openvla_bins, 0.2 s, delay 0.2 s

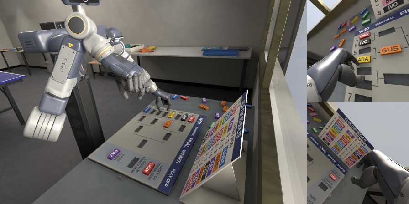R -66 -20 530, 7 89 45, 97 4 -25, 17, tips 15 24 124, 15 69 125, 7 43 74, -10 40 66, -22 39 60. L 66 43 1045, 8 90 44, -100 5 8, 20, tips 15 -22 124, 15 -71 125, 6 -43 74, -10 -41 65, -22 -39 60. Base. Camera 546, -7 -89 -44

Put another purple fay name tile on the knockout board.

128 128 128 128 128 128 46 128 128 128 128 128 128 128 128 128 128 128 128 128 128 128 131 107 169 125 87 106 53 128 128 128 128 128 128 128 128 128 128 128 128 128 128 128 128 128 128
